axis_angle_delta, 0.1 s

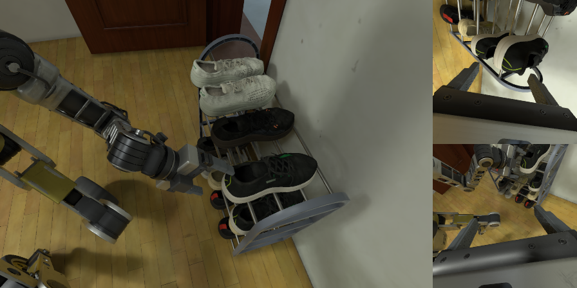R 346 -41 782, -7 77 -63, 100 3 -7, 110. L 423 306 607, 63 38 -68, 49 49 72, 96. Camera 514 117 1108, -23 48 -85, 88 48 4

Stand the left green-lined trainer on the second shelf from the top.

right position: 0.0 0.0 0.0
left position: 0.2 0.2 -0.2; rotation: 0.17 -0.74 0.66 0.1
